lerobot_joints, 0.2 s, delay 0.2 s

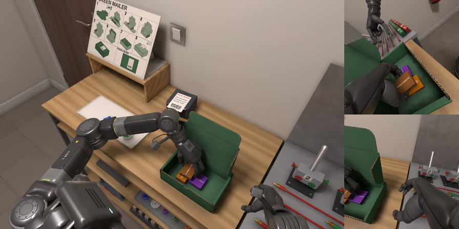R joints 133 68 -102 108 97 -56 55, 553 -237 941, -1 50 -87, 100 -4 -4, 52, tips 15 13 124, 24 81 125, 6 80 125, -10 40 66, -21 39 60. L joints 102 25 -71 82 104 -75 -32, 561 13 867, 0 0 -100, -4 100 0, 44, tips 15 -24 124, 24 -85 125, 6 -83 125, -10 -43 56, -22 -42 51. Torso joints 125. Base. Camera 142 -248 1686, 53 44 -73, 63 -77 0
{"right_j1.pos": 133.4, "right_j2.pos": 68.0, "right_j3.pos": -102.3, "right_j4.pos": 108.4, "right_j5.pos": 97.4, "right_j6.pos": -56.1, "right_j7.pos": 55.3, "right_grip.pos": 54, "right_thumb_x.pos": 15.0, "right_thumb_y.pos": 13.3, "right_thumb_z.pos": 124.4, "right_index_x.pos": 24.1, "right_index_y.pos": 80.9, "right_index_z.pos": 125.1, "right_middle_x.pos": 6.0, "right_middle_y.pos": 80.4, "right_middle_z.pos": 125.2, "right_ring_x.pos": -10.0, "right_ring_y.pos": 40.5, "right_ring_z.pos": 66.2, "right_little_x.pos": -21.3, "right_little_y.pos": 38.8, "right_little_z.pos": 59.7, "left_j1.pos": 102.1, "left_j2.pos": 25.5, "left_j3.pos": -71.5, "left_j4.pos": 82.2, "left_j5.pos": 104.0, "left_j6.pos": -74.8, "left_j7.pos": -31.9, "left_grip.pos": 46, "left_thumb_x.pos": 15.5, "left_thumb_y.pos": -24.3, "left_thumb_z.pos": 123.8, "left_index_x.pos": 23.8, "left_index_y.pos": -84.5, "left_index_z.pos": 125.3, "left_middle_x.pos": 6.1, "left_middle_y.pos": -83.0, "left_middle_z.pos": 125.2, "left_ring_x.pos": -10.3, "left_ring_y.pos": -43.1, "left_ring_z.pos": 55.9, "left_little_x.pos": -22.0, "left_little_y.pos": -41.9, "left_little_z.pos": 51.0, "t1.pos": 125.5, "forward.pos": 0.0, "left.pos": 0.0, "turn_left.pos": 0.0}

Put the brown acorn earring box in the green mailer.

{"right_j1.pos": 133.4, "right_j2.pos": 68.0, "right_j3.pos": -102.3, "right_j4.pos": 108.4, "right_j5.pos": 97.4, "right_j6.pos": -56.2, "right_j7.pos": 55.3, "right_grip.pos": 55, "right_thumb_x.pos": 14.9, "right_thumb_y.pos": 13.3, "right_thumb_z.pos": 124.4, "right_index_x.pos": 24.1, "right_index_y.pos": 81.0, "right_index_z.pos": 125.1, "right_middle_x.pos": 6.9, "right_middle_y.pos": 80.3, "right_middle_z.pos": 125.1, "right_ring_x.pos": -9.8, "right_ring_y.pos": 40.5, "right_ring_z.pos": 66.2, "right_little_x.pos": -20.6, "right_little_y.pos": 38.9, "right_little_z.pos": 59.2, "left_j1.pos": 102.1, "left_j2.pos": 25.8, "left_j3.pos": -71.4, "left_j4.pos": 82.4, "left_j5.pos": 104.1, "left_j6.pos": -74.9, "left_j7.pos": -32.0, "left_grip.pos": 31, "left_thumb_x.pos": 17.6, "left_thumb_y.pos": -44.2, "left_thumb_z.pos": 118.0, "left_index_x.pos": 23.2, "left_index_y.pos": -73.5, "left_index_z.pos": 124.6, "left_middle_x.pos": 5.6, "left_middle_y.pos": -73.0, "left_middle_z.pos": 123.7, "left_ring_x.pos": -10.7, "left_ring_y.pos": -42.6, "left_ring_z.pos": 55.5, "left_little_x.pos": -21.3, "left_little_y.pos": -41.2, "left_little_z.pos": 51.4, "t1.pos": 125.5, "forward.pos": 0.0, "left.pos": 0.1, "turn_left.pos": 0.0}
